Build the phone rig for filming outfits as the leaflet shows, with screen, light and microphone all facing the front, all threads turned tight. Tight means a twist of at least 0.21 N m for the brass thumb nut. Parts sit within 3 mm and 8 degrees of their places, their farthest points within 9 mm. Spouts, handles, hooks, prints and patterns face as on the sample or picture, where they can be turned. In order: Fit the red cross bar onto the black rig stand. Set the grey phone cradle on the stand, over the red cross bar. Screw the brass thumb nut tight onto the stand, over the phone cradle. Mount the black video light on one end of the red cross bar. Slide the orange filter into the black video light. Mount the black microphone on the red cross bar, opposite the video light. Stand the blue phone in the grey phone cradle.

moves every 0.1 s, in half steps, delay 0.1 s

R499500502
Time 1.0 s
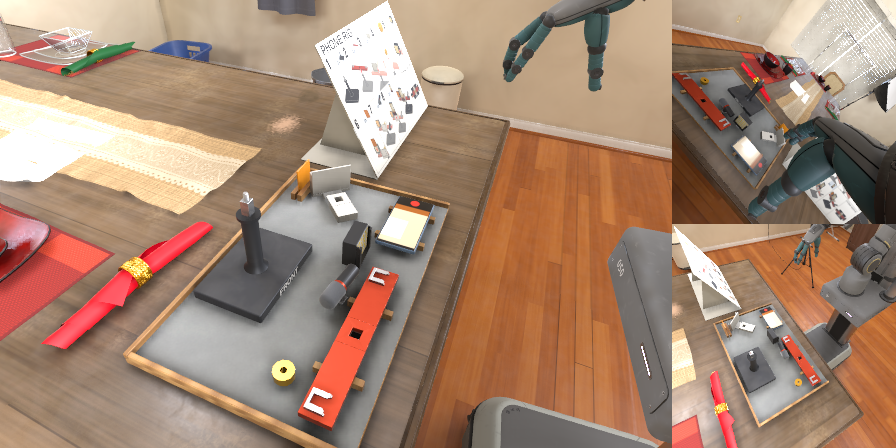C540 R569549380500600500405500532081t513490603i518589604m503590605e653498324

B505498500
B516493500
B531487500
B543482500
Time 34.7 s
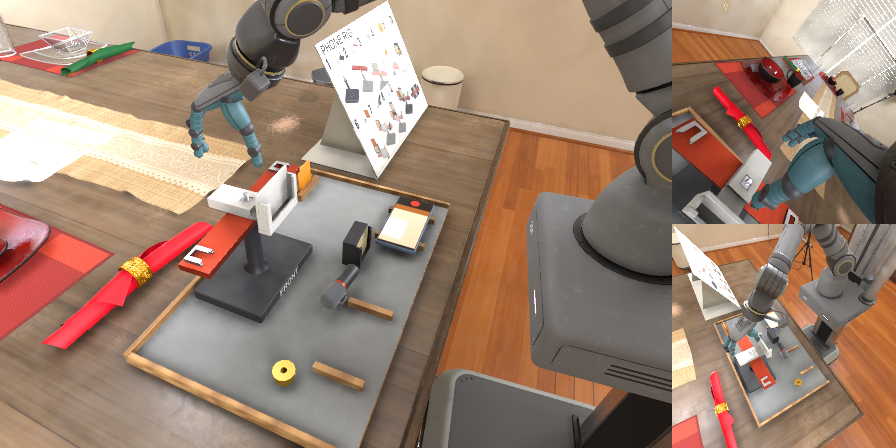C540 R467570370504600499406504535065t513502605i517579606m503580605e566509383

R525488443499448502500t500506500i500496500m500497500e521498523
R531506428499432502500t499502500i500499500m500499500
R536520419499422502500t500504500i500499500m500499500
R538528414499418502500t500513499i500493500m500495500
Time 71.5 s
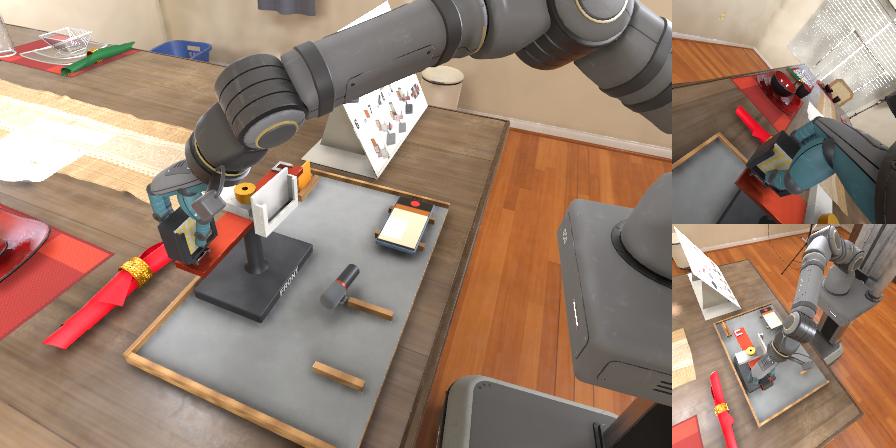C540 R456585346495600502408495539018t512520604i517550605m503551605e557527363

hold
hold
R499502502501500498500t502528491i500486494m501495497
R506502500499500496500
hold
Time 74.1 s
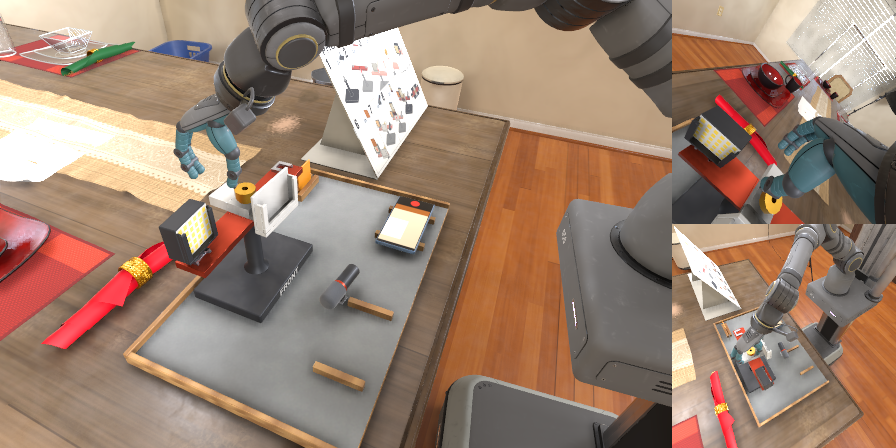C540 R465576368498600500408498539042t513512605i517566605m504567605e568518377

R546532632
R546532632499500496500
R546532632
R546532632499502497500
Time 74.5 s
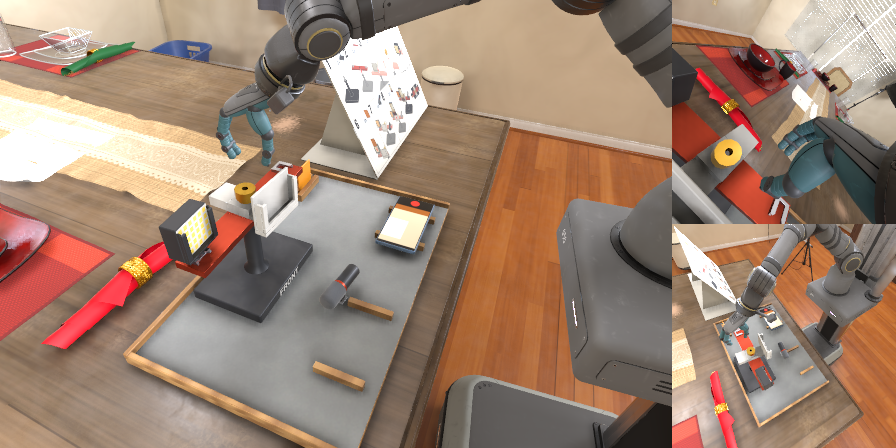C540 R472581389501600500408501539042t513512605i517566605m504567605e575518387

R546534632499502497500e536524558
R546536632497502497500
R544544629
R543552622499500497500
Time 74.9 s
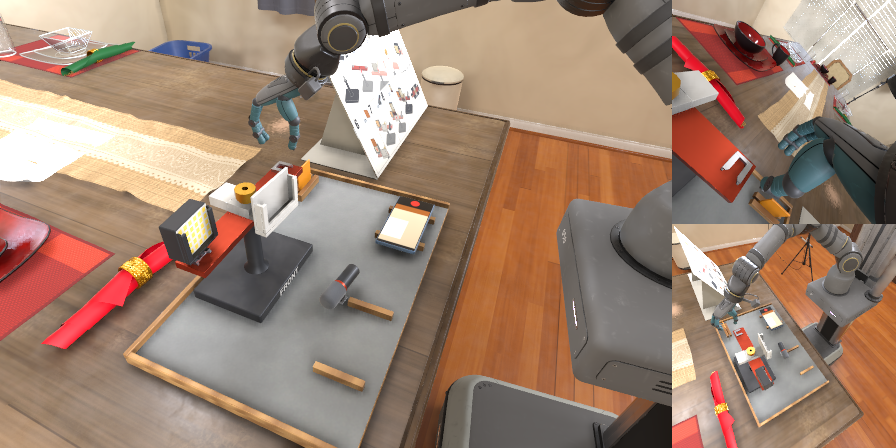C540 R480587411502600498408503540042t513512605i517566605m504567605e581522396

R536570605
R529582583499500496500
R519576554
R509560527
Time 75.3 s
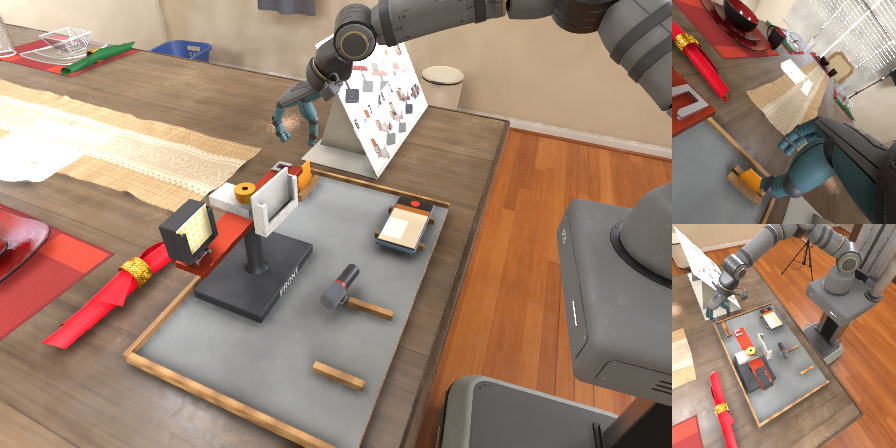C540 R486598427504600498408504540042t513512605i517566605m504567605e582530402

R505538510
R501522503
hold
hold
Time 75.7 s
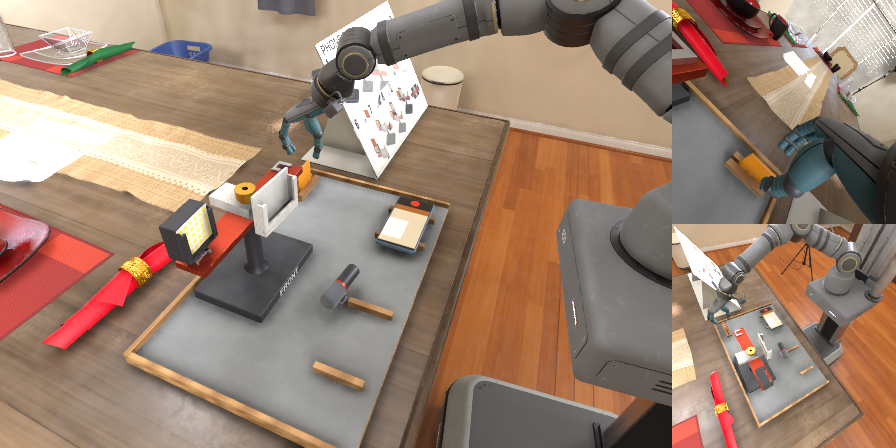C540 R487605429505600498408505540042t513512605i517566605m504567605e582532403

hold
hold
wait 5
R499514497t500505500i500495500m500495500
R499528497
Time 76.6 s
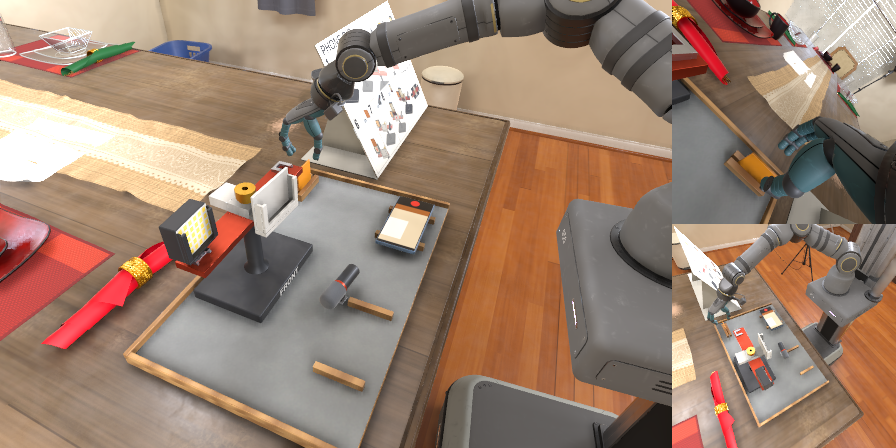C540 R487605429504600498408505540040t513513605i517565605m504566605e582532403

R499540497t500505500i500495500m500495500
R501540498t500504500i500496500m500495500e494518504
R500530500t500504500i500496500m500495500e497514503
Rt500504500i500496500m500495500e499508502
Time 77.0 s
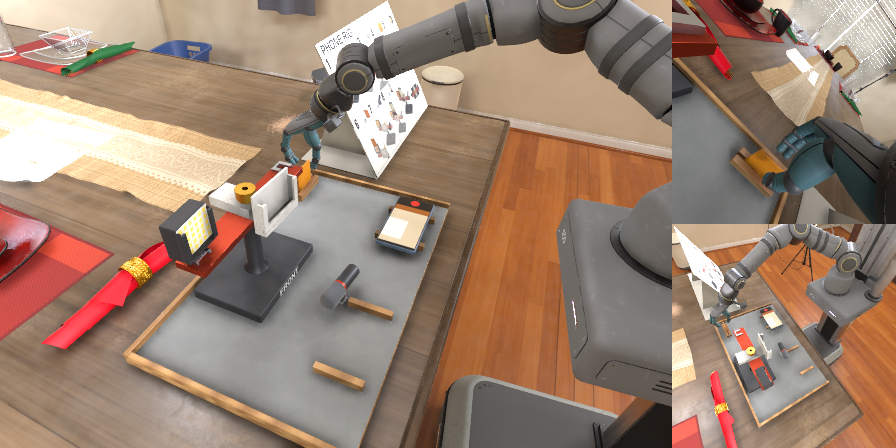C540 R486611429505600498408505540028t513518605i517559605m504559605e580535403

Rt500504500i500496500m500495500
Rt499505500i500496500m500495500
Rt499505500i500496500m500495500
Rt500505500i500496500m500495500
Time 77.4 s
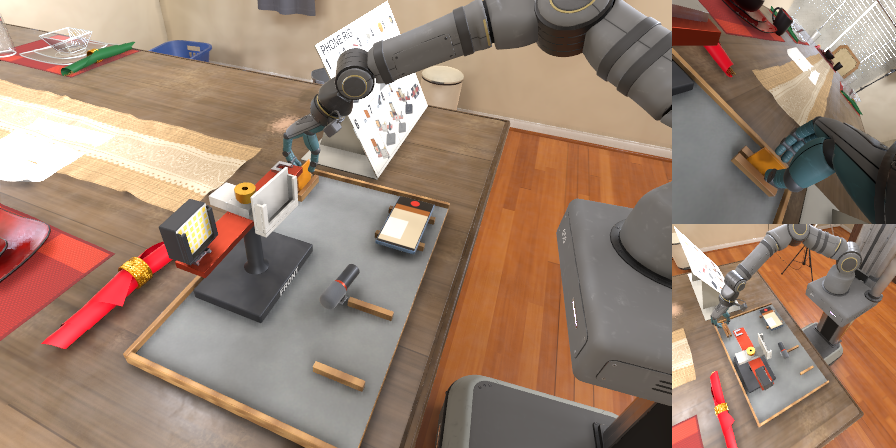C540 R486612429504600498408505540018t513523605i517554605m504553605e580535404

Rt500505500i500496500m500495500
Rt500505500i500496500m500495500
Rt500505500i500496500m500495500
Rt500505500i500496500m500495500
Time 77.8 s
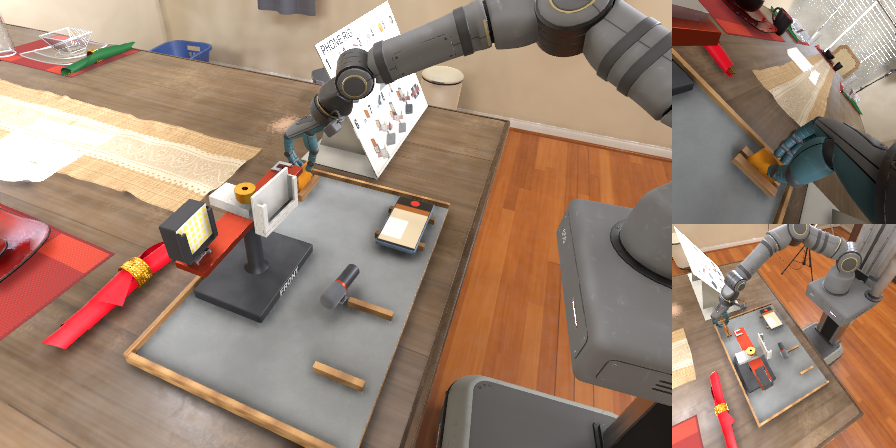C540 R486612429504600498408505540007t513529605i517550605m504547605e580535404

Rt500505500i500495500m500495500
Rt500505500i500495500
Rt500501499i500495500m500499499
Rt500505498i500498499m500497498
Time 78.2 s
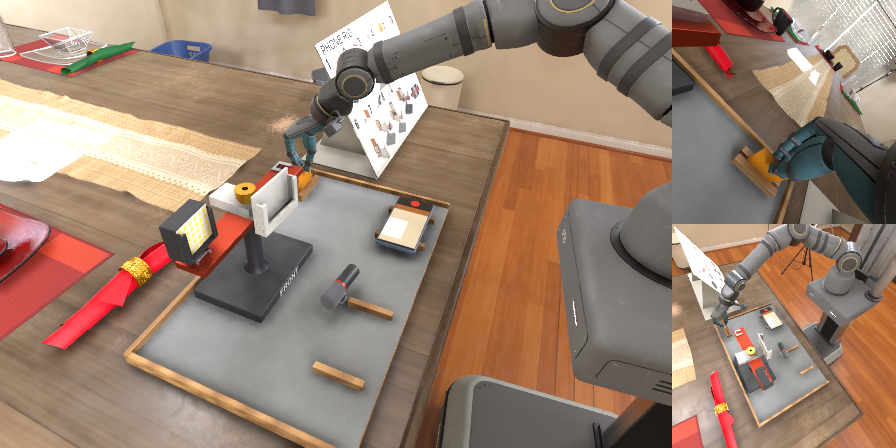C540 R486612429504600498408505540000t513532605i517545606m504544606e580535404

Rt501513495i500495497m500495497
Rt502520492i499491495m500493497
Rt502520491i499490495
Rt502519492m500492496
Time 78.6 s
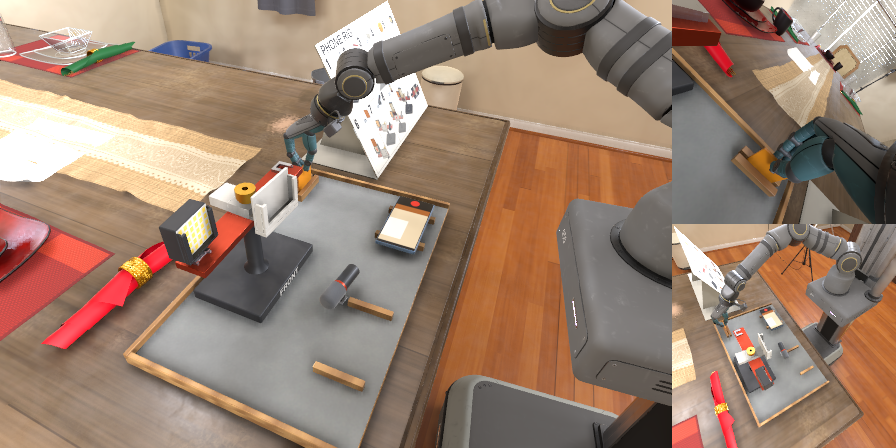C540 R486612429505600498408505540000t513534604i517544605m503544606e580535404

hold
hold
R500480500
R500458500
R501424498
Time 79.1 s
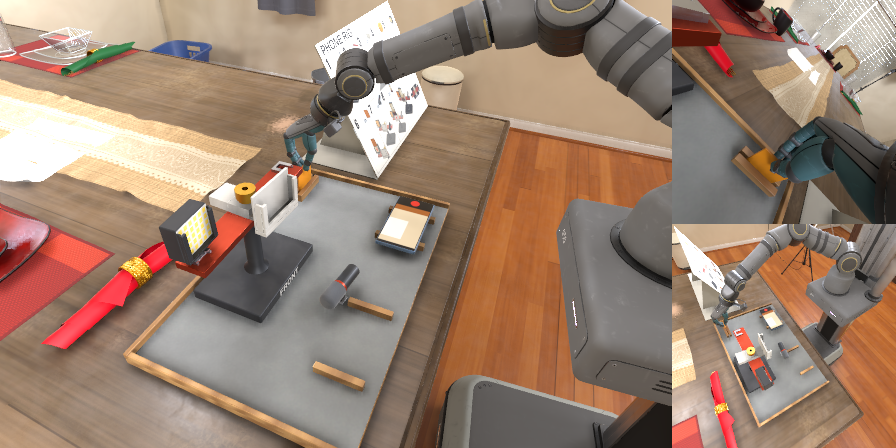C540 R486611429504600498408505540000t512534604i516544604m502544605e581534403

R500398494e520458492
R497378484499500502500e521452489
R493368474e520450482
R489368455501498504500e513446475
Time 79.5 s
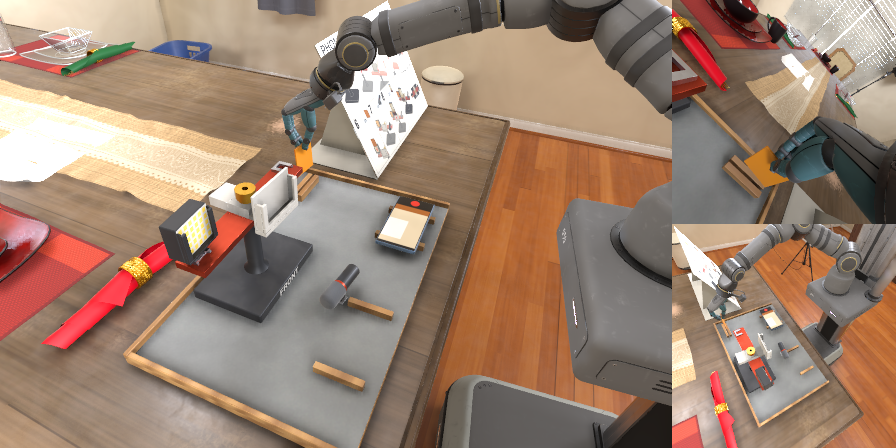C540 R486595427504600498408504540000t513534604i516545605m502543605e584527402

R484374439501498504500e510446467
R478392415500496506500e505448463
R474410397500496506500e498454459
R469432382499494508500e494458457
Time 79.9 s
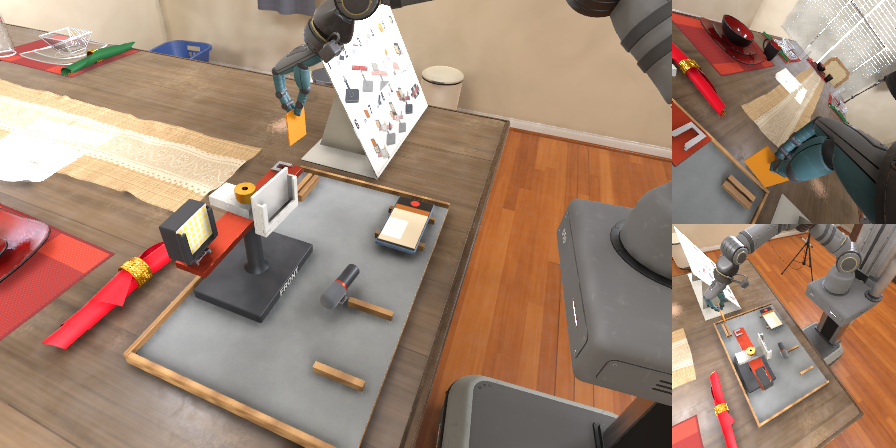C540 R483575417501600498408502539000t513534604i516545605m502543605e585518396

R468448373499494508500e489464455
R465458368499494508500e485468454
R464462365499494508500t501518492m502493496e481474453
R464464365498494510500e477478451
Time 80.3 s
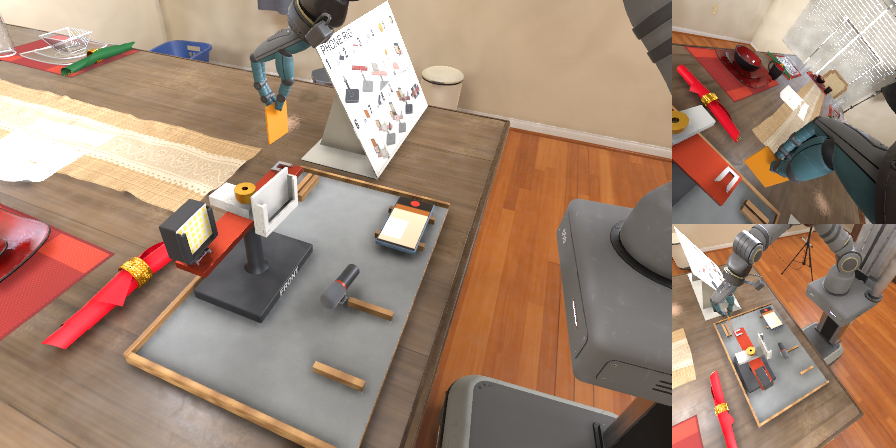C540 R477566397496600498407497536000t513534604i516545605m502543605e582513388

R465464364498492510500e475482451
R464464365498492510500e474486450
R464464365498494510500e470492449
R466464366498494510500e466498447
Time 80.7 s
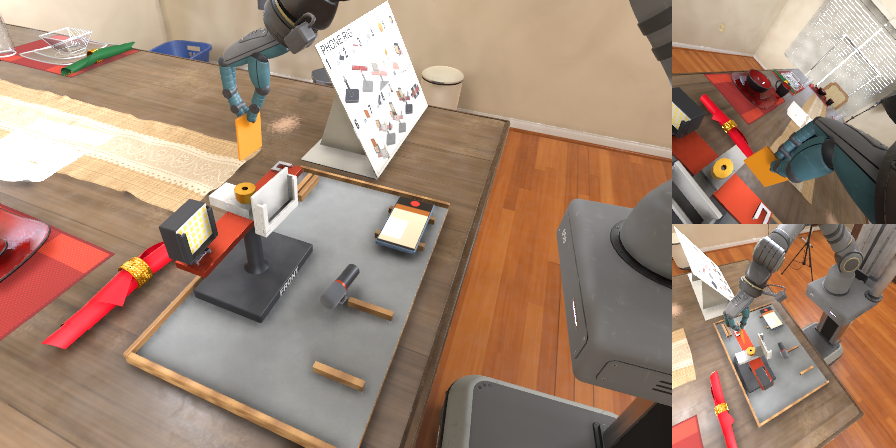C540 R471560374491600497406493532000t513534604i516545605m504543605e578510380

R466470366498494510500e464502446
R468480373498494510500e464508448
R471496387499494508500e464510453
R478512420500496506500e472512466
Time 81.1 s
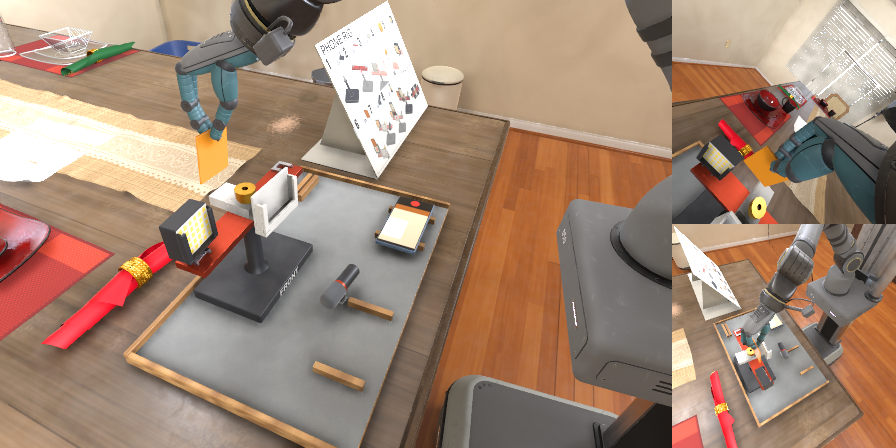C540 R465556353486599496405488529000t513534604i516545605m504543605e572511372

R487522453
R495522479
R498516493
hold
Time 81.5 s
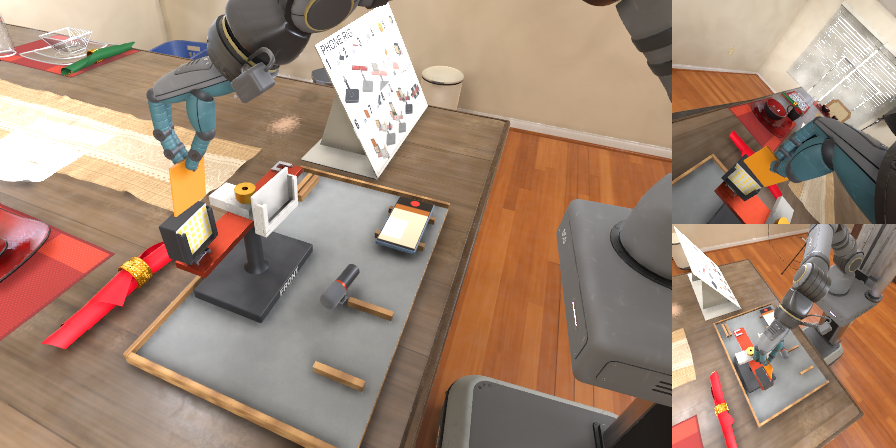C540 R463559345484599496405486528000t513534604i516545605m504543605e570512369

hold
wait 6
R501498503
hold
hold
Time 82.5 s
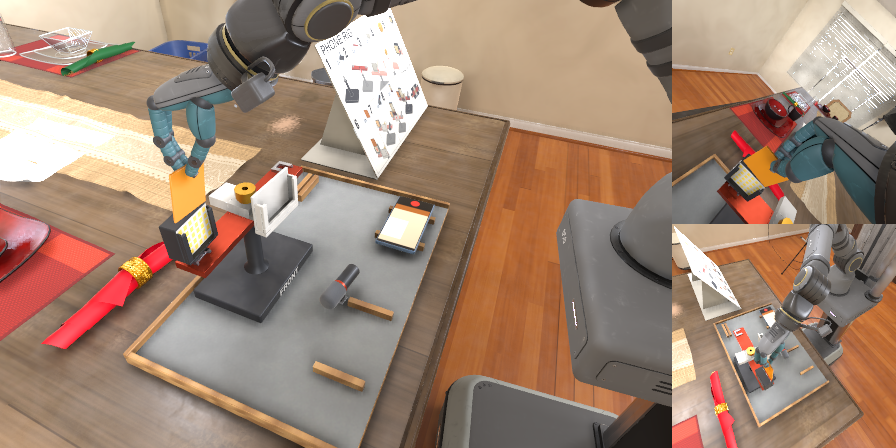C540 R463560344484599496405486528000t513534604i516545605m504543605e570512369

R499500502499498497500t500518492
R499502504497496497500
R499504504496496494500
R499504504496494494500
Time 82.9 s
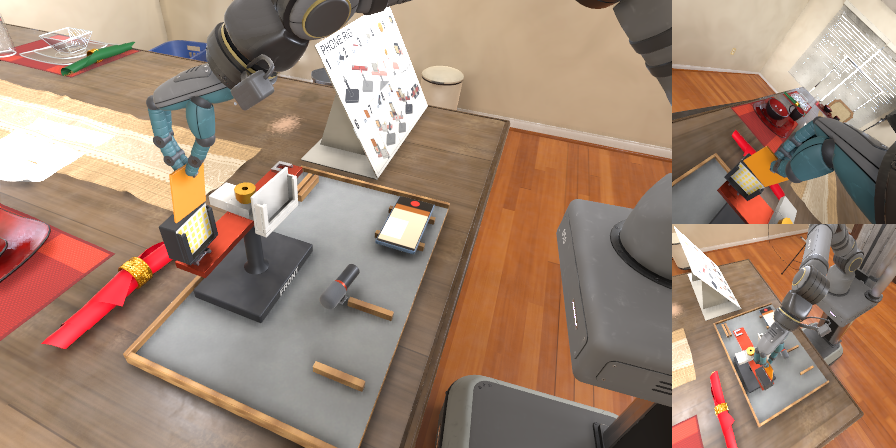C540 R463560345486599495404487526000t512534604i516545605m504543605e569513370

R499504504496494494500
R498504506496494494500
R499506504
R499508504
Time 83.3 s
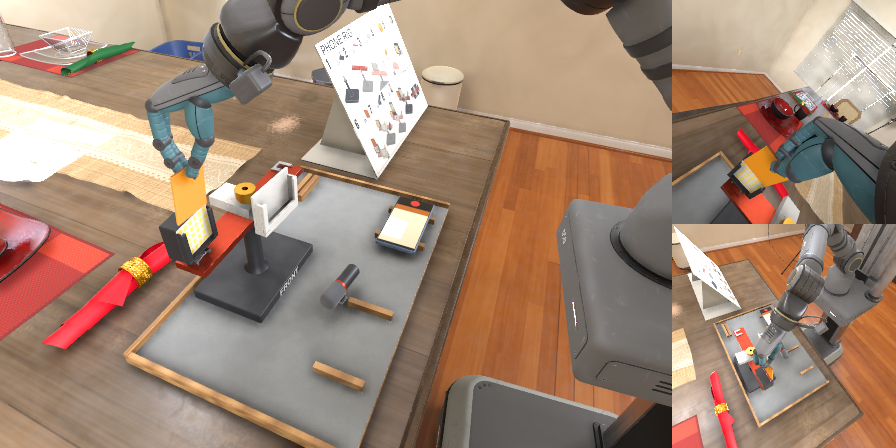C540 R462561345489599492403491524000t512534604i516545605m504543605e568515371

R495508502
R492506504
R493506506
hold
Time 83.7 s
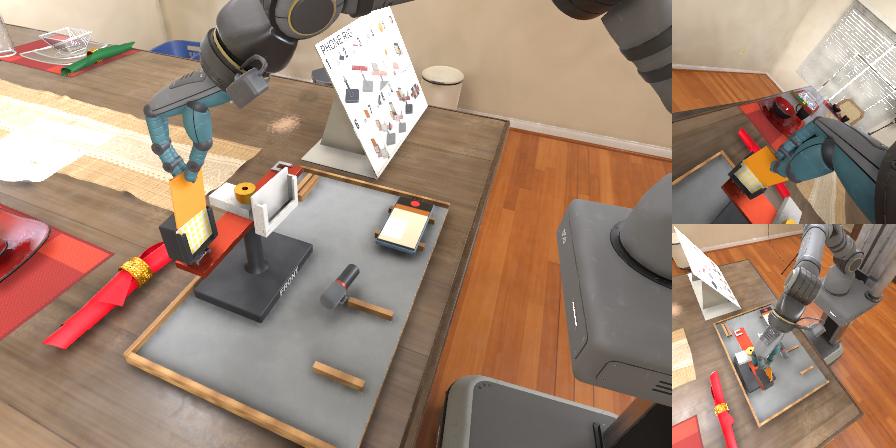C540 R461562345489599492403492524000t512534604i516545605m504543605e567516371

R499504508
R501504509
R504506508
R502508505
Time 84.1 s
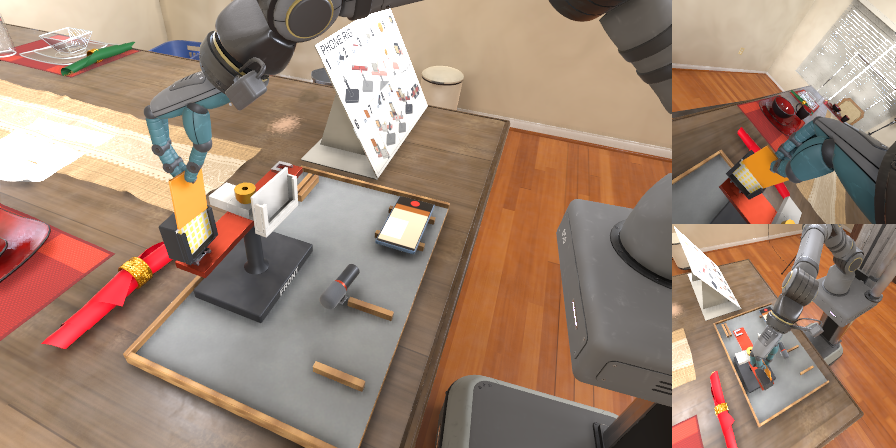C540 R461563346489599492403492524000t512534604i516545605m504543605e567516372

R499510497504500495500
R496510494508502490500
R496508492508502490500
hold
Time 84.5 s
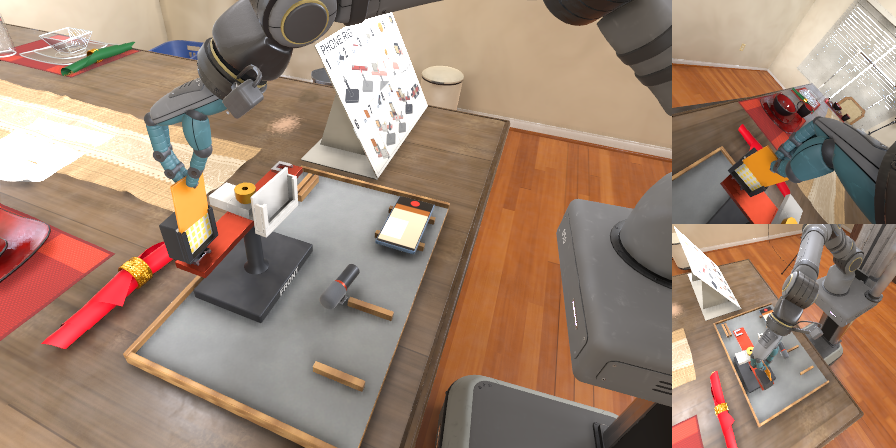C540 R461565346493600495403495524000t512534604i516545605m504543605e565517370

hold
hold
hold
R500502500503498499500
R499506497507498498500
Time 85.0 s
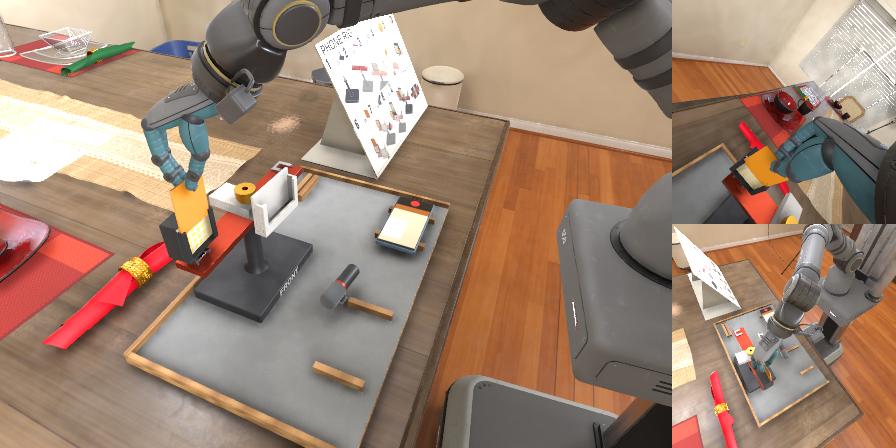C540 R461565345494600496403495524000t512534604i516545605m504543605e564518369

R499510496509498499500
R500514494509500499500
R499524496507500498500
R499534496
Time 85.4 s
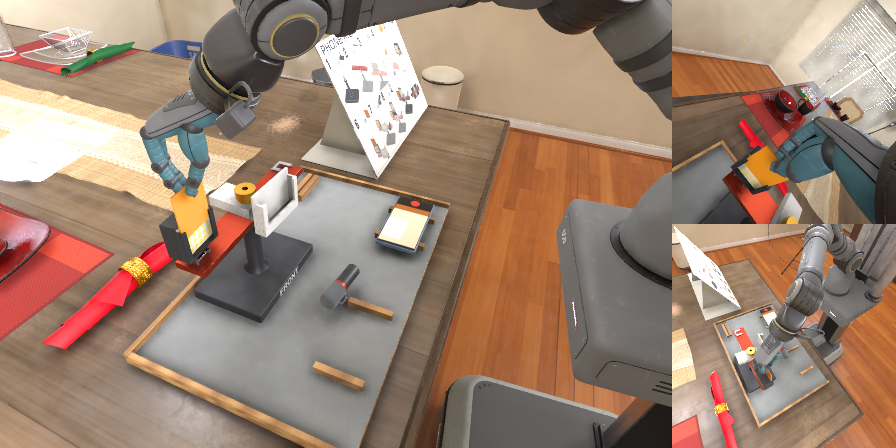C540 R461568344495600501403495523000t512534604i516545605m504543605e563518367

R501534498
R500528500503500499500
R502520501
R500512500
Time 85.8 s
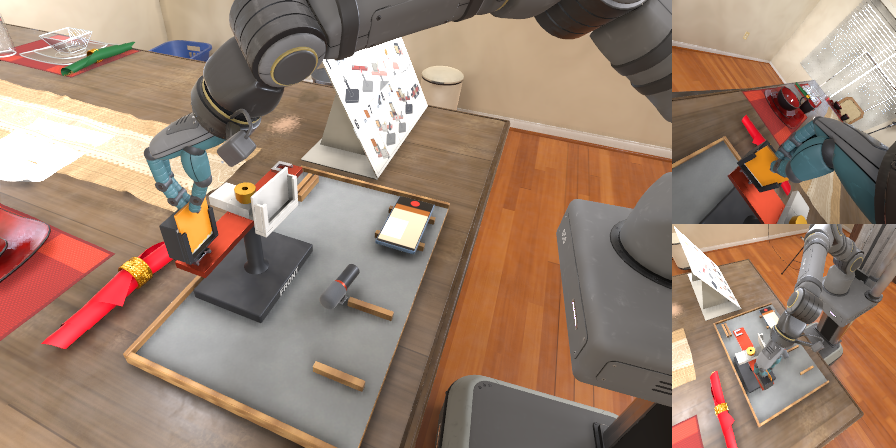C540 R461573344496600503403496523000t512534604i516545605m504543605e563520367

hold
Rt500517493
hold
hold
hold
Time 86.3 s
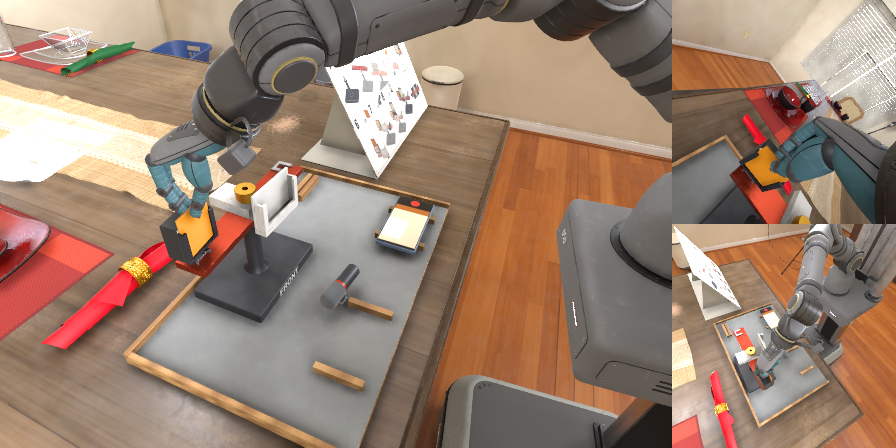C540 R461574344496600503403496523000t512534604i516545605m504543605e562520367

Rt500509497i500494498m500496498
Rt500501500i500499500m500499500
Rt500499500i500501500m500501500
Rt500499500i500502500m500502500
Rt500498499i500502499m500503499
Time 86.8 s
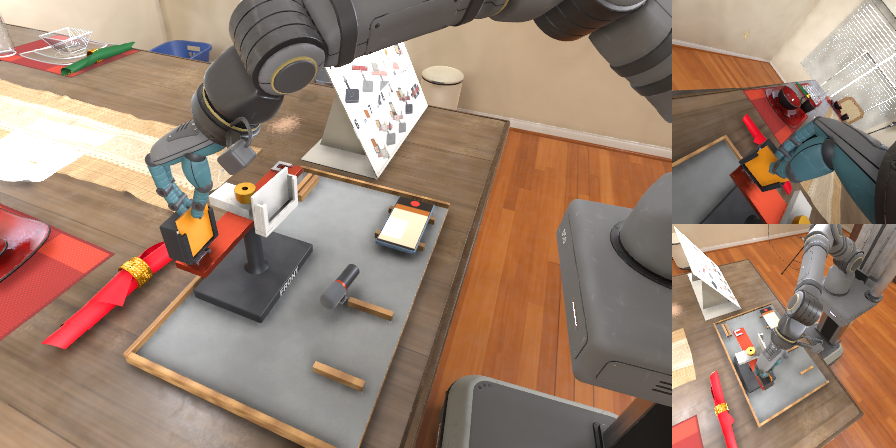C540 R461574344496600503403496523001t513532605i516546605m504545606e562520367

Rt500498500i500503500m500503500
Rt500491500i500509500m500510500
Rt500487500i501514501m500513500
Rt500483500i501518501m500514500
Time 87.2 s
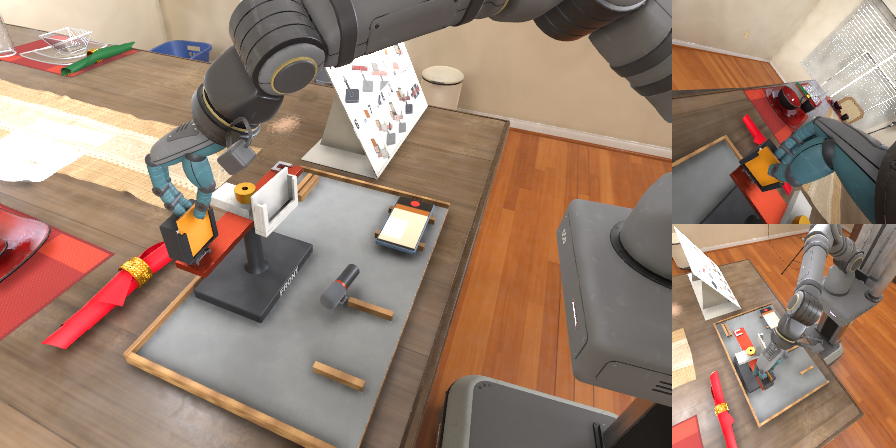C540 R461574344496600503403496523017t512525605i516555605m504554605e562520367

Rt500482500i501518500m500517500
Ri501511500m500514500
Rm500509500
hold
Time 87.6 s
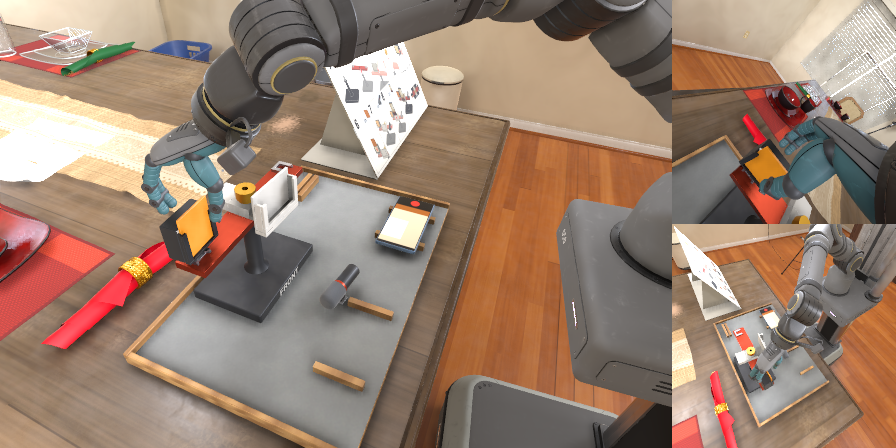C540 R461574344496600503403496523050t512508605i518571605m504571605e562520367

hold
hold
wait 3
R502488501
R502474501
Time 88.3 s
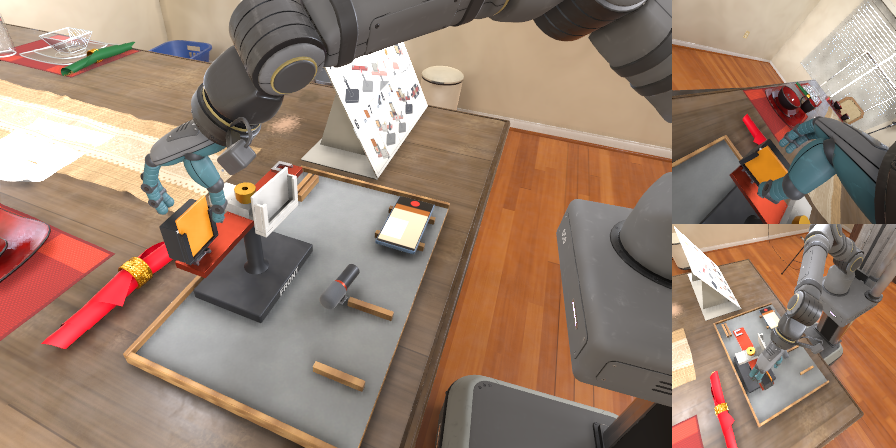C540 R461573344496600503403496523052t512507605i518571605m504572605e562520367

R509458503500502500500
R523450506503504499500
R548460509506510496500e532462505
R576484513511518493500e547448506
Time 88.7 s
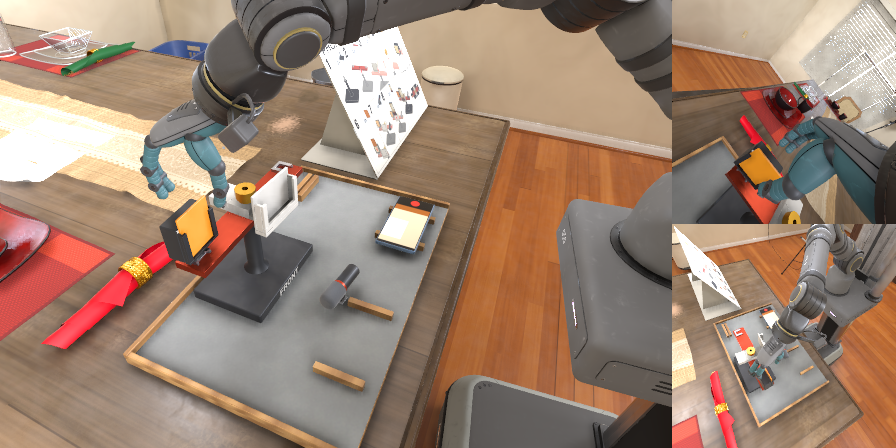C540 R464567345497600504403496525052t512507605i518571605m504572605e565516367

R601510516514524492500e558440504
R616528521514528490500
R620540522515530488500
R618546522515530488500
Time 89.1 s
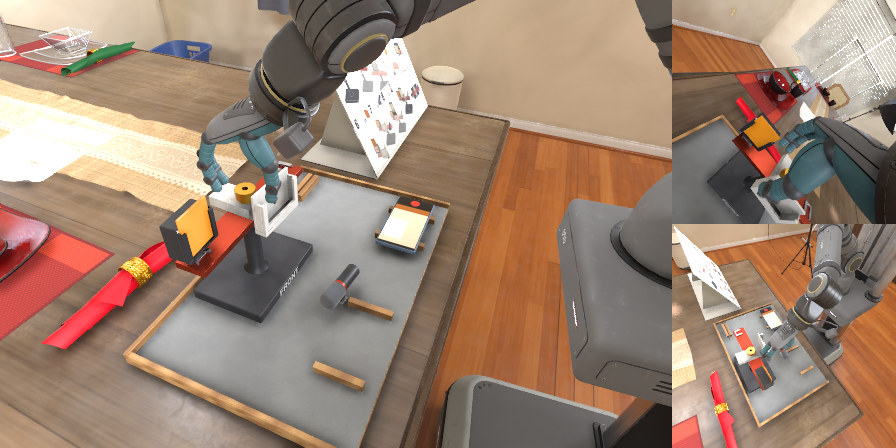C540 R481569347502599512408498538052t512507605i518571605m504572605e575506367

R606560520512526490500
R587582517510522491500
R565604513507516492500
R543620509507512494500e467524503
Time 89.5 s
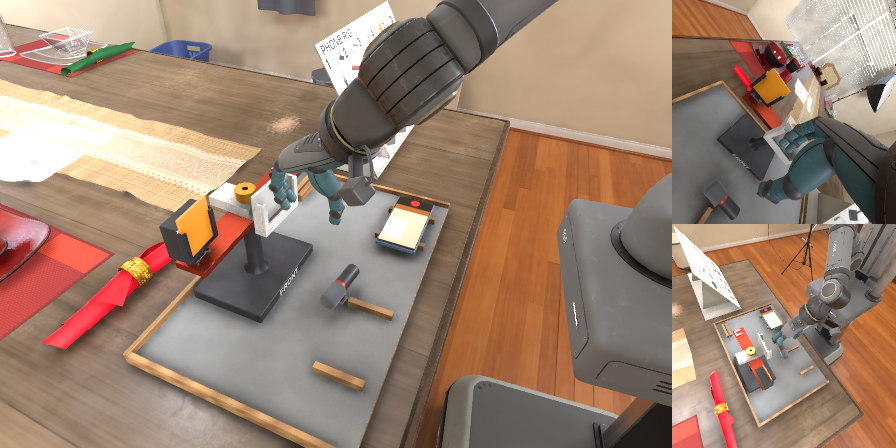C540 R497581350509598517413499550052t512507605i518571605m504572605e580502364

R528626506
R516624504
R508606501
R504582501
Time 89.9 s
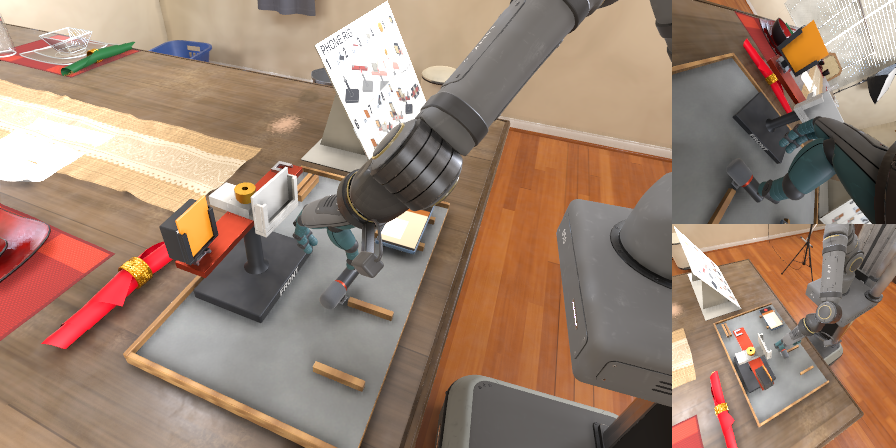C540 R500601351511598519415500553052t512507605i518571605m504572605e572508365

R502552501
R501530503
hold
hold
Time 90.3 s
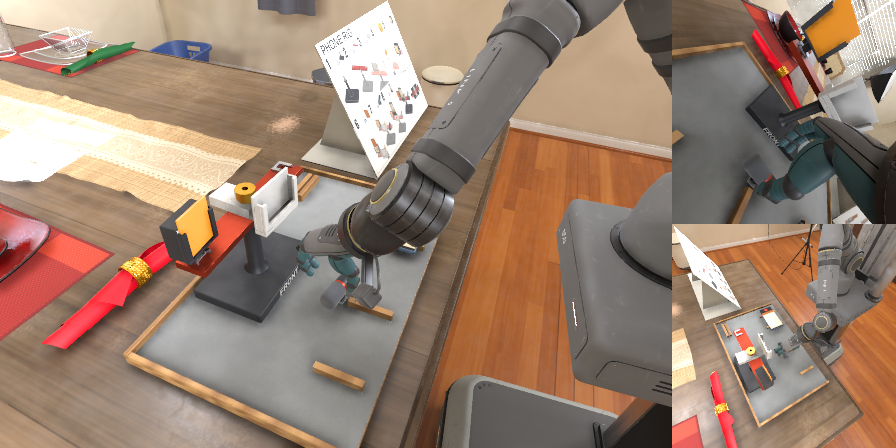C540 R501608351511598519415500553052t512507605i518571605m504572605e569511365

R500502500
hold
hold
hold
R500516500t500503500i500498500m500497500
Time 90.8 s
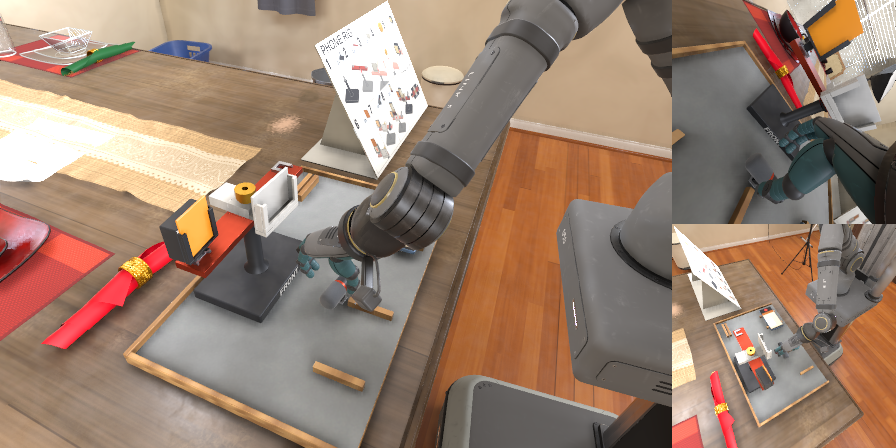C540 R501609351511598519415500552052t512507605i518571605m504572605e569511365

R500534500501500498500t500505500i500496500m500495500
R500548500t500505500i500495500m500495500
R501548503t500505500i500495500m500495500
R501534503t500504500i500495500m500495500
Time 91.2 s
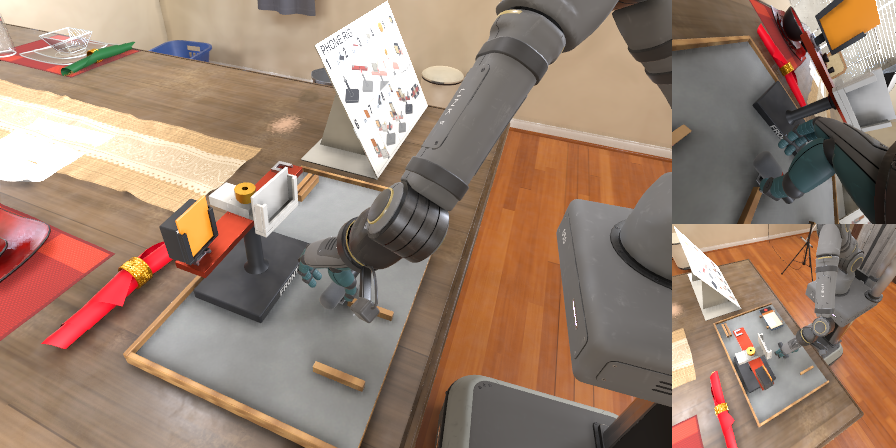C540 R501615351512597519415500552042t513512605i518566606m504566605e565515364

Rt500504500i500495500m500495500
Rt500504500i500495500m500495500
Rt500504500i500494500m500495500
Rt500504500i500494500m500495500
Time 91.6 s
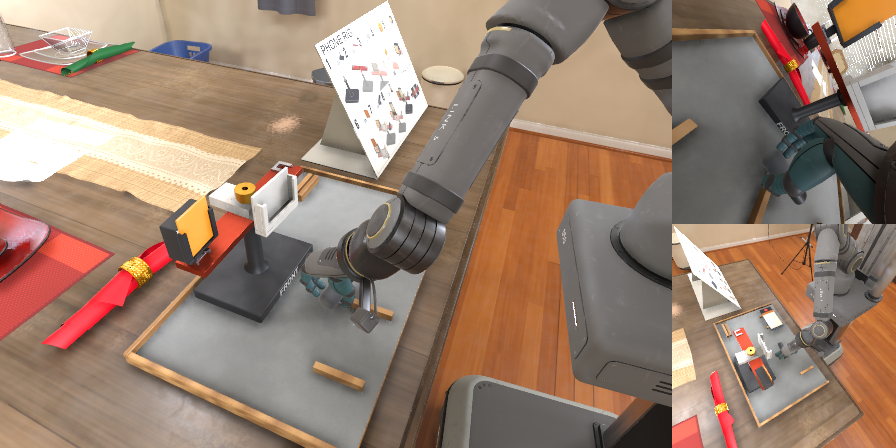C540 R501617351512597519415500552031t513516605i518560606m504560605e564516364

Rt500504500i500494500m500495500
Rt500505500i500494500m500495500
Rt500505500i500494500m500495500
Rt500501500i500498500m500499500
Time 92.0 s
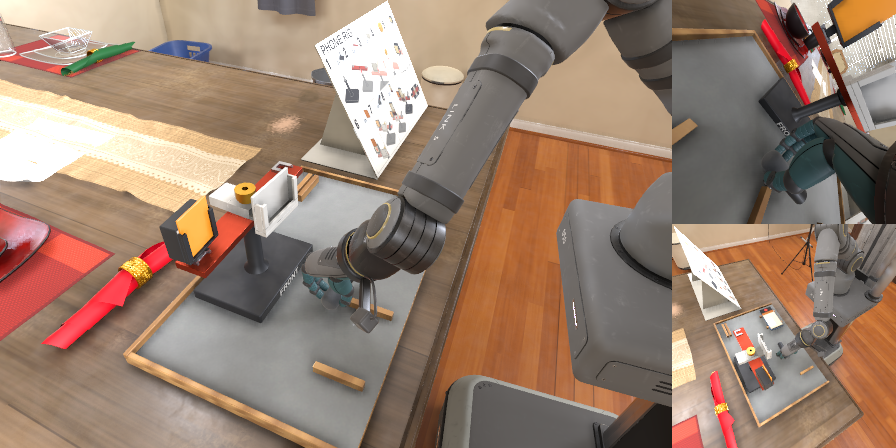C540 R501617351512597519415500552023t513519605i518554606m504555606e564516364

Rt501510498i500494498m500497499
Rt502520494i499488495m500495497
Rt502526491i499484493m500492496
hold
